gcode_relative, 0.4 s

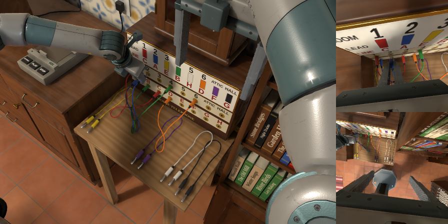R 529 -60 550, 0 0 -100, 6 -100 0, 128. L 715 320 137, 45 3 -89, 6 -100 0, 11. Base. Camera 183 -230 917, 48 37 -79, 64 -77 3

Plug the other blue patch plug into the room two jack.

T1 G91 G1 X-0.4 Y-0.1 Z0.2
T2 G91 G1 X20.9 Y1.1 Z0.5 A0.0 B0.0 C0.0 S0.3
M100 (base) -0.4 0.0 0.0
